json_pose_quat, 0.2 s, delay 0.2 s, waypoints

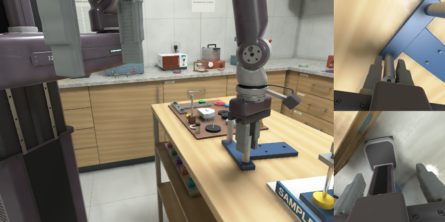R 316 -152 1165, 0 0 -100, 0 -100 0, 94. L 447 173 921, 1 0 -100, 51 86 1, 27. Base. Camera 489 -351 1187, -42 85 -33, 90 44 -3
{"right": {"position": [0.316, -0.152, 1.165], "rotation": [0.000, 1.000, 0.000, -0.001], "gripper": 0.094}, "left": {"position": [0.447, 0.173, 0.921], "rotation": [0.005, 0.266, 0.964, 0.001], "gripper": 0.027}, "base": [0.000, 0.000, 0.000]}

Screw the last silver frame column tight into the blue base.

{"right": {"position": [0.315, -0.151, 1.165], "rotation": [0.000, 1.000, 0.000, 0.000]}, "left": {"position": [0.447, 0.173, 0.922], "rotation": [0.004, 0.378, 0.926, -0.001], "gripper": 0.000}, "base": [0.000, 0.000, -0.001]}
